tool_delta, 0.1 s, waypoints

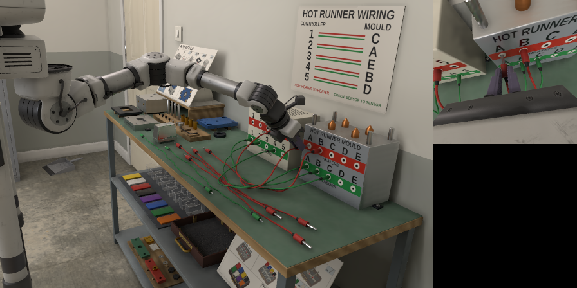R 269 372 1105, 60 71 36, 51 1 -86, 13. Base. Camera 505, 1 32 95, 100 -3 0

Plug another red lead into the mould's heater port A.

R521500521500500500487 B500500500
